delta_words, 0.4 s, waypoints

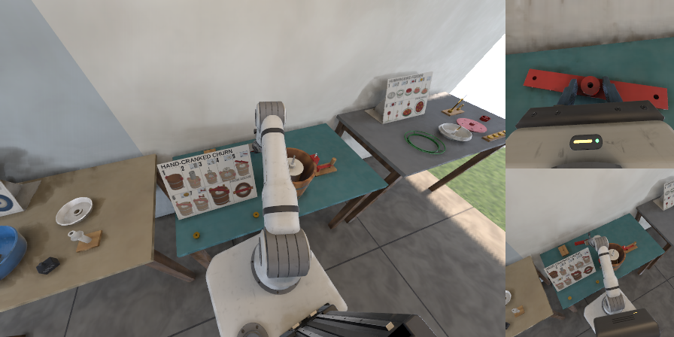R -1 796 845, -22 71 67, 95 0 31, 48. Base. Camera 1564, 0 77 64, 100 0 0

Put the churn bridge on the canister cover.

R up 1 tipaway 0 close 48 B500500500
